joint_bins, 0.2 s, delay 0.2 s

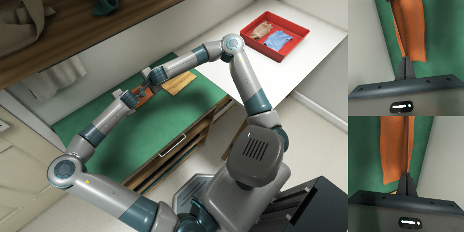R joints 115 24 -112 100 72 -66 -7, 751 -90 54, 61 -1 -79, 79 -1 61, 3. L joints 106 28 -98 104 66 -77 -10, 733 93 51, 61 0 -79, -79 1 -61, 2. Torso joints 458. Base. Camera 101 275 903, 38 -36 -85, -68 -74 0

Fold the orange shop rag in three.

126 126 130 117 141 126 115 11 127 126 130 117 140 127 117 6 128 128 128 128
